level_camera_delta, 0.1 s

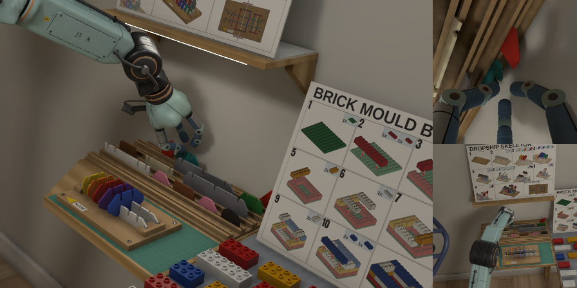R -17 492 1170, 39 82 41, 58 -57 58, 16, tips 0 -16 147, 14 8 147, -14 8 146. Base. Camera 1322, 4 39 92, 99 -10 0

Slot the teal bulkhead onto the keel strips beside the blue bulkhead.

R500510501496500503499t500500500i500500500m500500500 B500500500
